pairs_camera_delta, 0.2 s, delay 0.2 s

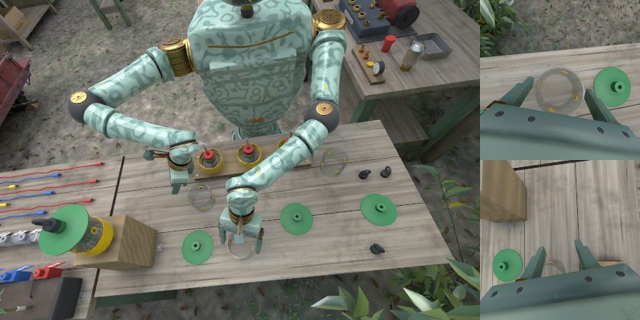R -223 77 741, -34 57 74, -25 -82 52, 57. L 2 255 662, -1 84 54, -96 -17 23, 99. Base. Camera 1581, -12 -50 -86

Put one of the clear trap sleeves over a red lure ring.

R: position x=+0 y=+0 z=+0 | L: position x=+0 y=-2 z=-2 rotation rx=+0.1 ry=+0.1 rz=+0.2 grip=-19
